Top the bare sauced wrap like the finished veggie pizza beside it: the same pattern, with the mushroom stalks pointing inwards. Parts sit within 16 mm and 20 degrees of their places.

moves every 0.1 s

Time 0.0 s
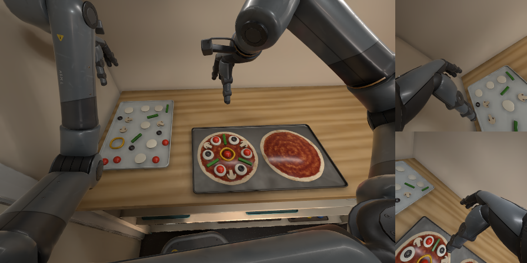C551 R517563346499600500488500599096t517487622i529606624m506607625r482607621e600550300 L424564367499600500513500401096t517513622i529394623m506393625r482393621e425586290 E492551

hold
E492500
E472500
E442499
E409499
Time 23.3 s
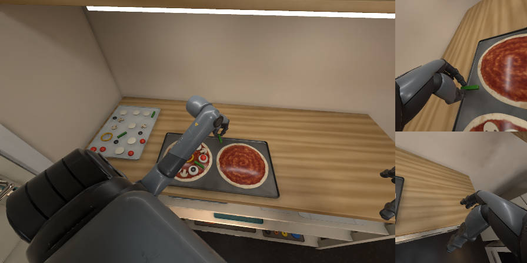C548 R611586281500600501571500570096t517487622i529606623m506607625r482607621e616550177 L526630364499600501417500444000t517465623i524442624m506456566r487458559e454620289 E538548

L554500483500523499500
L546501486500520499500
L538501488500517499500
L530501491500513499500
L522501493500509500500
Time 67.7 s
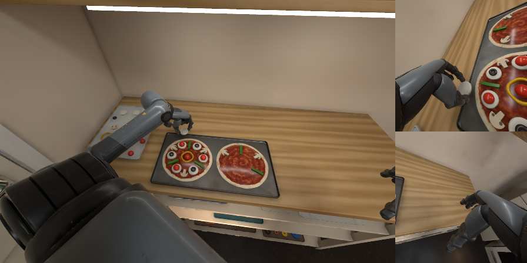C548 R611586281500600501571500570096t517487622i529606623m506607625r482607621e616550177 L485630370500600500419500441020t516479623i526428625m506456566r487458559e407597290 E538548

L552499462500517499500
L552499461500517499500
L552500461499516500500
L552500462499516500500
L552499462500517499500
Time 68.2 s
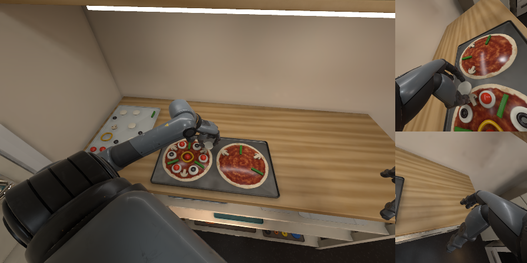C548 R611586281500600501571500570096t517487622i529606623m506607625r482607621e616550177 L513630349500600500405500469020t516479623i526428625m506456566r487458559e414600297 E538548

L551499461500517499500
L551499461500516499500
L551499462499516499500
L548501465500515499500e537510515
L544503467500514499500e537510511
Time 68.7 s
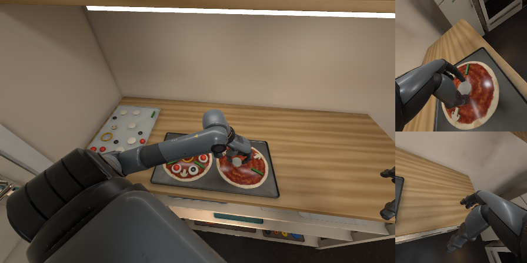C548 R611586281500600501571500570096t517487622i529606623m506607625r482607621e616550177 L540631328500600500400500498020t516479623i526428625m506456566r487458559e431605308 E538548

L537504472500512500500e532508508
L530506477500510500500
L521509483499507499500
L514510489499505499500t501494499i500505499
L507508494500504499500t501495499
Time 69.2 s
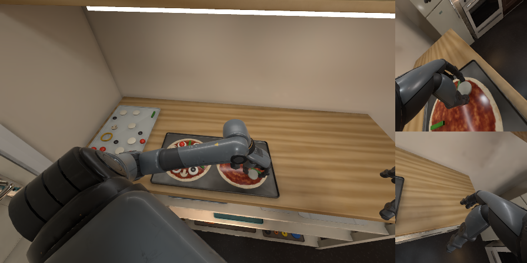C548 R611586281500600501571500570096t517487622i529606623m506607625r482607621e616550177 L553635319500600500401500514020t516479623i526428625m506456566r487458559e444608310 E538548

L502506498i500504499m500500501r500501501
L500504500m500500502r500501502
Lt501495500
hold
hold
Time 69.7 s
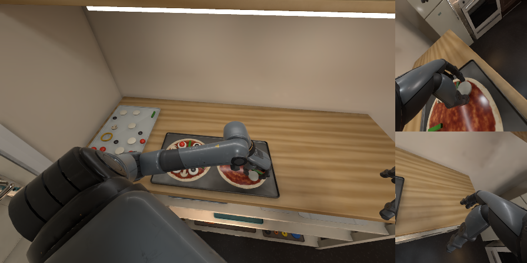C548 R611586281500600501571500570096t517487622i529606623m506607625r482607621e616550177 L553636319501600500401501515020t516479624i526428625m506456568r487459561e444608310 E538548

L499505501
L498510501
L499510501
L500507500
hold
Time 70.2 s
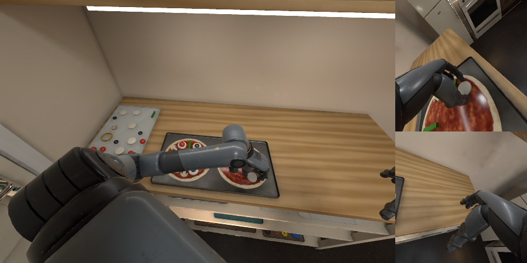C548 R611586281500600501571500570096t517487622i529606623m506607625r482607621e616550177 L553640319501600500401501514021t516479624i526428625m506456568r487459561e444609309 E538548

L500501500
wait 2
Lt501498500i500502500
L500499500t499500500i500501500
Lt500501500i500499500
L500498500t500502500i500498500
L500496500t500502500i500497500
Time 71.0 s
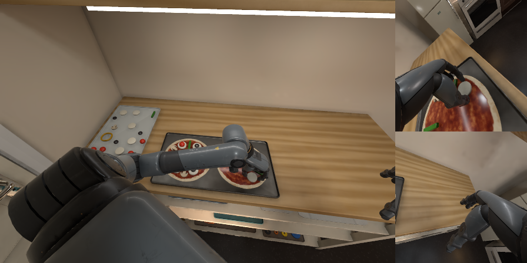C548 R611586281500600501571500570096t517487622i529606623m506607625r482607621e616550177 L553640319501600500401501515023t516480624i526426625m506456568r487459561e444608309 E538548

L500493500t500503500i500497500
L499490500t500507500i500495500m500500503r500501502
L499488500m500500505r500501504
L499487501t501504500m500500505r500501505
L496488504
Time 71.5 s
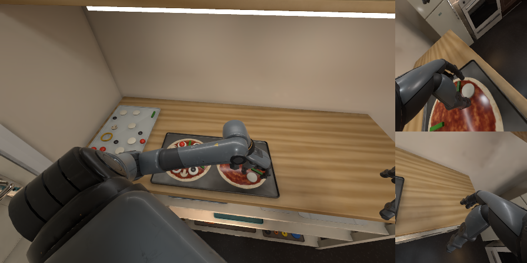C548 R611586281500600501571500570096t517487622i529606623m506607625r482607621e616550177 L553635319501600500401501514032t516487624i526421625m506456573r487460564e444607311 E538548

L490490511500498500500m500500502r500500502
L482493518500496500500
L474495525500495501500m500500501r500500501
L467495530500494500500
L459497535499492500500
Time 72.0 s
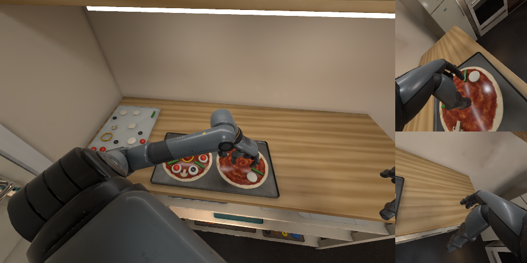C548 R611586281500600501571500570096t517487622i529606623m506607625r482607621e616550177 L542630330501600500400501507032t517487624i526421625m506456575r487460567e434604311 E538548

L453499538499491500500e465489489
L449500538500491501500e465489485
L445501537500490501500
L443501533500490501500
L441501530500491501500
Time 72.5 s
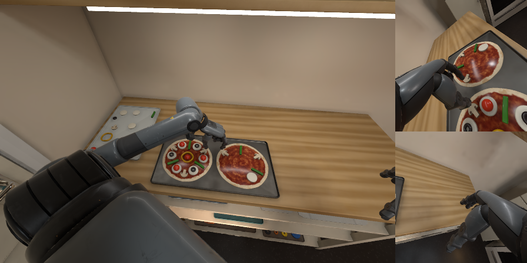C548 R611586281500600501571500570096t517487622i529606623m506607625r482607621e616550177 L513630350500600500401500489033t517487624i526421625m506456575r487460567e415597303 E538548

L439500526500491500500
L437501523500490501500e474491471
L437501518500490501500
L436501514500490501500
L434501510500491501500
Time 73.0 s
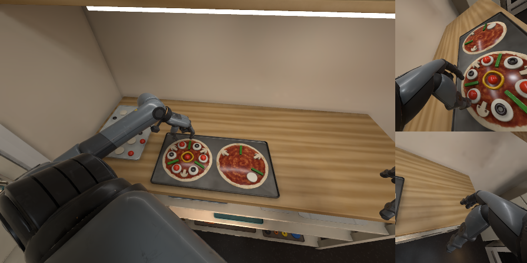C548 R611586281500600501571500570096t517487622i529606623m506607625r482607621e616550177 L479630361501600500404501471033t517487624i526421625m506456575r487460567e401591287 E538548

L434500505500491501500
L434500501500490501500
L434501498500490501500
L435501493500491500500
L436501490499491500500
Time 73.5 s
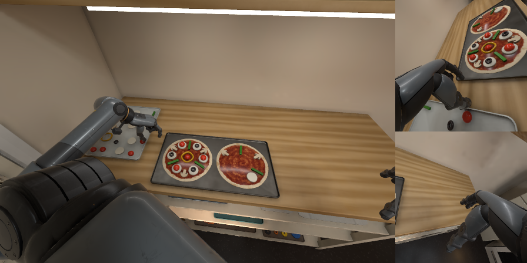C548 R611586281500600501571500570096t517487622i529606623m506607625r482607621e616550177 L443630361501600501411501455033t517487624i526421625m506456575r487460567e395588268 E538548

L439501488499491501500
L445502487500492501500
L453504486500493501500
L461505487499494501500
L471505490499495500500
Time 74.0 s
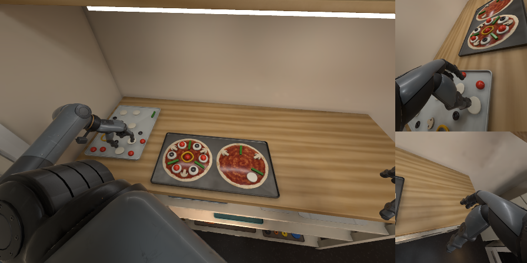C548 R611586281500600501571500570096t517487622i529606623m506607625r482607621e616550177 L414631355500600500418500442033t517487624i526421625m506456575r487460567e394585254 E538548

L480506493500497500500
L489506497500498501500
L496506499
hold
hold
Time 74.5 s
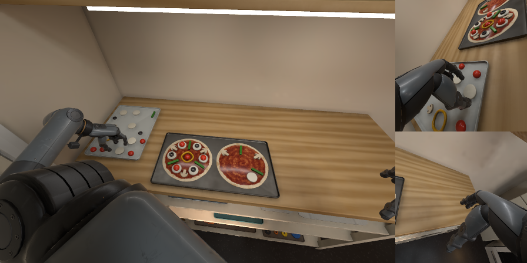C548 R611586281500600501571500570096t517487622i529606623m506607625r482607621e616550177 L408634352500600500420500439033t517487624i526421625m506456575r487460567e395586252 E538548

hold
L499506497
L498512495
L498513496
L499511499
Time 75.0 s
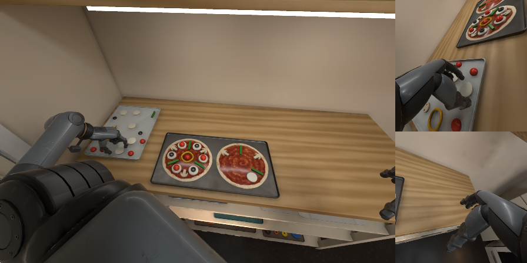C548 R611586281500600501571500570096t517487622i529606623m506607625r482607621e616550177 L408638351500600500420500440033t517487624i526421625m506456575r487460567e395587251 E538548

L500508500
L500505500
L500503500
L500501500500499500500
Lt500499500
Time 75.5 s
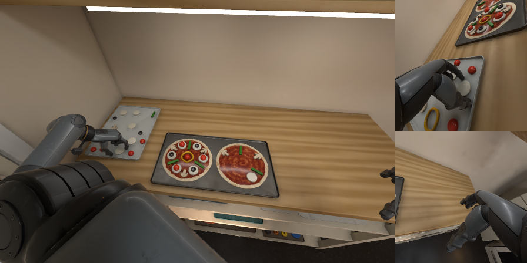C548 R611586281500600501571500570096t517487622i529606623m506607625r482607621e616550177 L408640351500600500421500439032t517487624i526421625m506456575r487460567e396588251 E538548

L500501500500500500500
hold
Lt500497500i500503500
Lt500495500i500505500
hold
Lt500495500i499505500
Lt500495500i499505500
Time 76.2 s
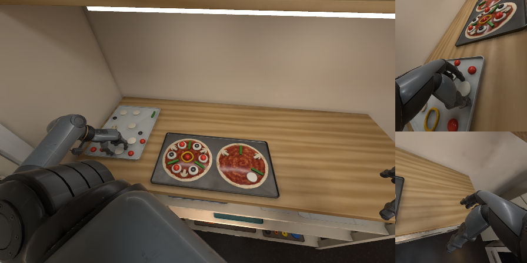C548 R611586281500600501571500570096t517487622i529606623m506607625r482607621e616550177 L408640351500600500421500439026t517484624i526426625m506456575r487460567e396588251 E538548

Li499505500
Lt500495500i499506500
Lt500495500i499506500
Lt501496499i500504499r500500499
L499502500t501494498i500506498m500500497r500500497
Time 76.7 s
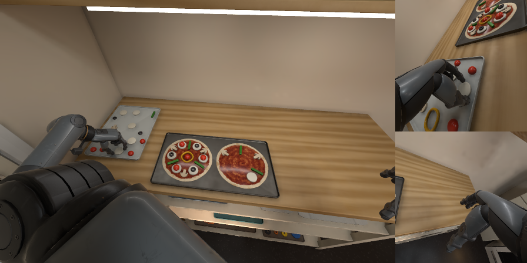C548 R611586281500600501571500570096t517487622i529606623m506607625r482607621e616550177 L408640351500600500421500439022t516481624i526429625m506456575r487460566e396588251 E538548

hold
Lt501491499i500508499m500500497r500500497
Lm500500497r500500497
hold
Lm500500497r500500497
hold
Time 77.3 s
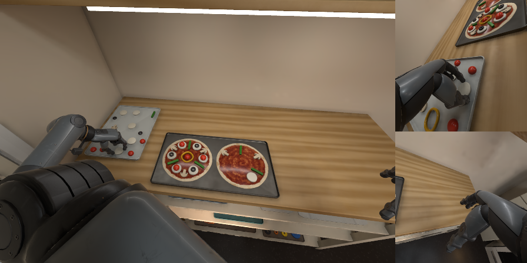C548 R611586281500600501571500570096t517487622i529606623m506607625r482607621e616550177 L408640351500600500421500439021t516480624i526430625m506456569r487460561e396588251 E538548

Lt501493499m500500497r500499498
hold
hold
L499498500
L499495500
L500491500
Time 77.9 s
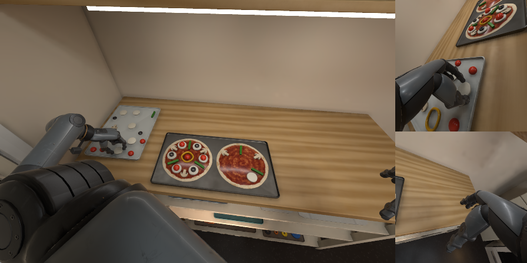C548 R611586281500600501571500570096t517487622i529606623m506607625r482607621e616550177 L408639351500600500421500439020t516480624i526430625m506456566r487459559e396587251 E538548

L501489500
L507486501500501500500
L515485503500503500500
L526486506500505500500
L536489509500506500500
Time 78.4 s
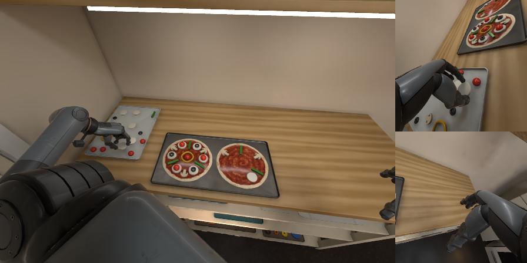C548 R611586281500600501571500570096t517487622i529606623m506607625r482607621e616550177 L416632353500600500417500444020t516480624i526430625m506456566r487459559e395586252 E538548

L547493510500506500500
L555496509500507500500
L560497508500509499500
L563499508500509499500
L564500506500509500500
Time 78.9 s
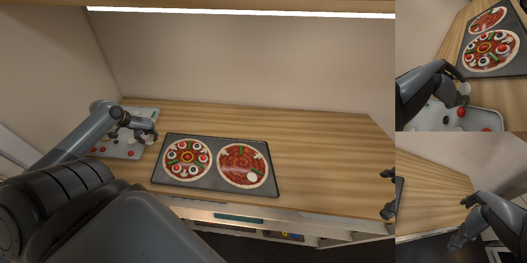C548 R611586281500600501571500570096t517487622i529606623m506607625r482607621e616550177 L448630358500600500410500456020t516480624i526430625m506456566r487459559e395588265 E538548

L564499504500509500500
L565499501501509499500
L565499499501509499500
L565499496500509499500
L564499495500509499500
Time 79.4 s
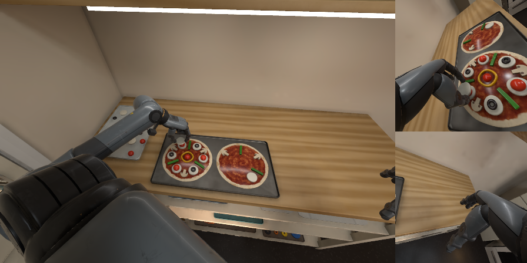C548 R611586281500600501571500570096t517487622i529606623m506607625r482607621e616550177 L483630357500600500404500473020t516480624i526430625m506456566r487459559e400592284 E538548

L564500493500509499500
L563500490500509499500
L563499487501509499500
L563499486501509499500
L563499484500509499500
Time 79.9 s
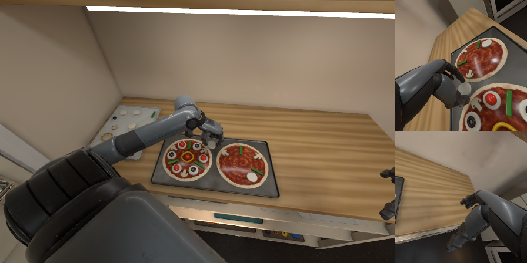C548 R611586281500600501571500570096t517487622i529606623m506607625r482607621e616550177 L518630351500600500401500489020t516480624i526430625m506456566r487459559e416596305 E538548

L563500482500509499500e545515525
L562500479500509499500
L560499477500509499500
L556500477500509499500
L550502478500508499500
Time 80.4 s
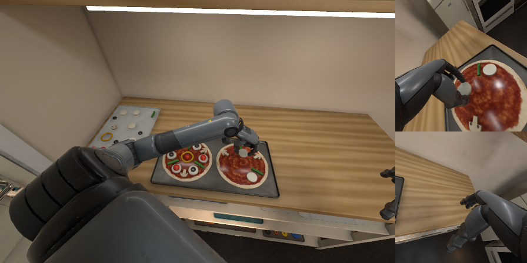C548 R611586281500600501571500570096t517487622i529606623m506607625r482607621e616550177 L550630340500600500400500506020t516480624i526430625m506456566r487459559e441602317 E538548

L542505481500506499500
L534507484500505499500
L524509487500504499500
L516510491500503499500
L508508495500502499500
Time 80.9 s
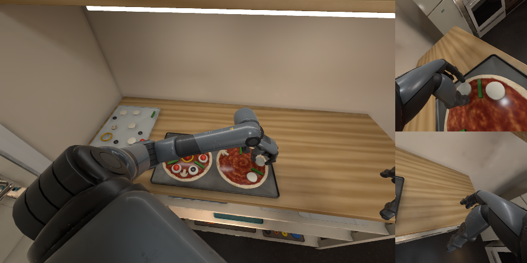C548 R611586281500600501571500570096t517487622i529606623m506607625r482607621e616550177 L564635333500600500401500514020t516480624i526430625m506456566r487459559e455603318 E538548

L503506499500501500500
L500504500
hold
hold
hold
L499504501
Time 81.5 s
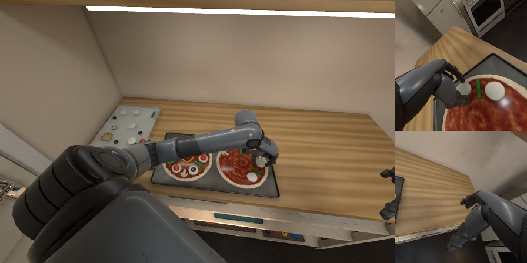C548 R611586281500600501571500570096t517487622i529606623m506607625r482607621e616550177 L565636333500600500401500515020t516480624i526430625m506456566r487459559e456604318 E538548

L499509501
L499510500
L500508500
hold
hold
hold
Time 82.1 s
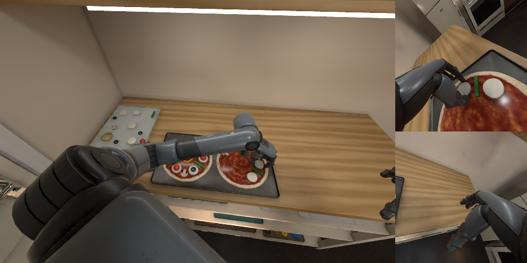C548 R611586281500600501571500570096t517487622i529606623m506607625r482607621e616550177 L564640333500600500401500515020t516480624i526430625m506456566r487459559e456605317 E538548

Lt501497500i500504499
L500500500t500499500i500500501
L500499500t500501500i500499500
L500498500t500502500i500498500
L500496500t500502500i500498499
L500493500t500503500i500497500
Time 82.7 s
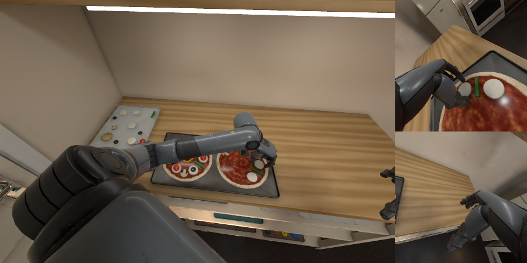C548 R611586281500600501571500570096t517487622i529606623m506607625r482607621e616550177 L564639333500600500401500515024t516483624i526428625m506456566r487459559e456604317 E538548

L499490500t501507500i501491500m500500503r500501503
L499488500t501505500i501493500m500500506r500501505
L498487501t501502500m500500506r500501506
L496488502500498500500m500500505r500500504
L488490506500495500500m500500503
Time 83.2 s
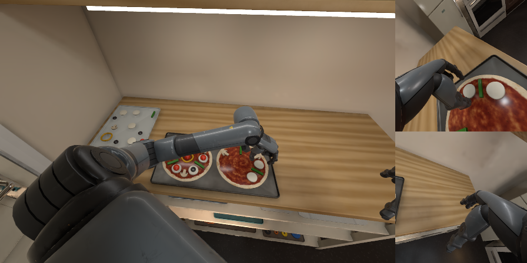C548 R611586281500600501571500570096t517487622i529606623m506607625r482607621e616550177 L563632334500600500401500512032t517487624i527420625m506456573r487460566e455603319 E538548

L479492510500493500500r500500501
L469494514500491500500r500500501
L462496519500488500500e468502489
L454498523500485500500
L448499525499483500500
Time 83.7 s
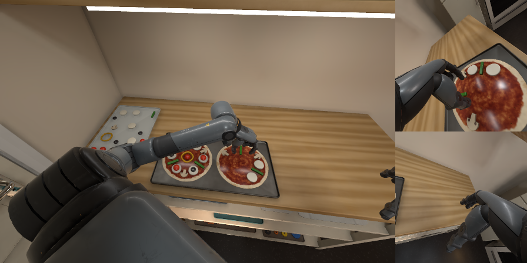C548 R611586281500600501571500570096t517487622i529606623m506607625r482607621e616550177 L543630343501600500401501490032t517487624i527420625m506456574r487460567e439603314 E538548

L444500527500482501500
L443500528500482501500
L442501528500481501500
L442501528500481500500
L442500529500481500500e472495474
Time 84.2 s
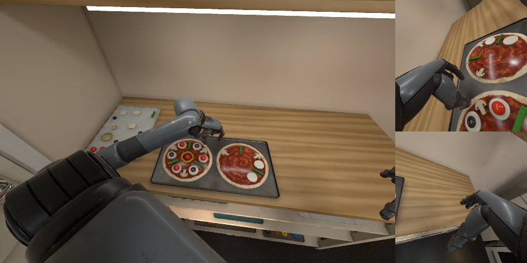C548 R611586281500600501571500570096t517487622i529606623m506607625r482607621e616550177 L511630359501600500410501456032t517487624i527420625m506456574r487460567e417599302 E538548

L442501529500481501500
L443501528500482501500
L443501528500482501500
L442501528499481501500
L442501528500481501500
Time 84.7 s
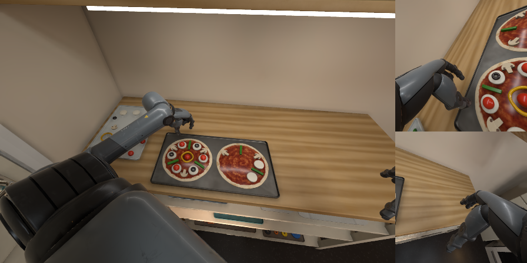C548 R611586281500600501571500570096t517487622i529606623m506607625r482607621e616550177 L479630374501600500431500428032t517487624i527420625m506456574r487460567e406597290 E538548

L443501528500481501500
L442501528500481500500
L443501528500482500500
L443501528500482501500
L442501528500481501500
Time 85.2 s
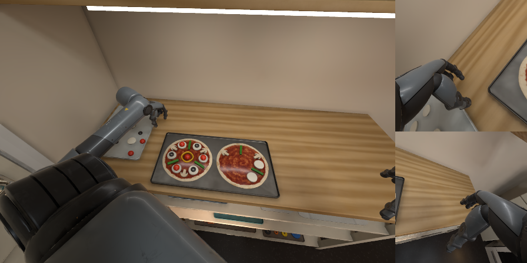C548 R611586281500600501571500570096t517487622i529606623m506607625r482607621e616550177 L448630390501600500460500408032t517487624i527420625m506456574r487460567e403595285 E538548

L443500528500481501500
L443500528500481501500
L443501528500482501500
L443501528500482501500
L444500528501482501500
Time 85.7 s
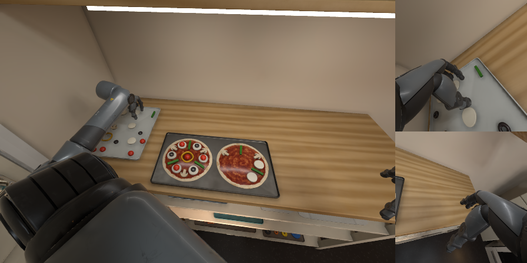C548 R611586281500600501571500570096t517487622i529606623m506607625r482607621e616550177 L416630405501600499494499400032t517487624i527420625m506456574r487460567e404593291 E538548

L448501526501482501500
L453502524500484501500
L460503521500487501500
L467504517500489501500
L475505513501492501500
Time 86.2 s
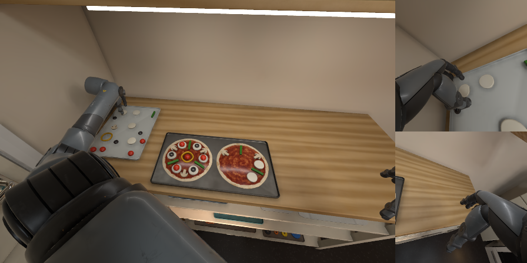C548 R611586281500600501571500570096t517487622i529606623m506607625r482607621e616550177 L393632416501600499520499402032t517487624i527420625m506456574r487460567e408590302 E538548

L483505510501494501500
L491505506500496501500
L497505502500498501500
L500504500
hold
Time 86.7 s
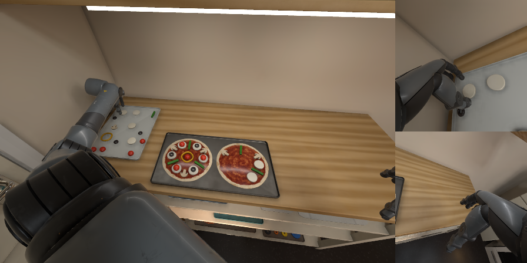C548 R611586281500600501571500570096t517487622i529606623m506607625r482607621e616550177 L389634418500600500525500403032t517487624i527420625m506456574r487460567e410589306 E538548

hold
L501507500
L502515499500499500500
L502516500
L500511500
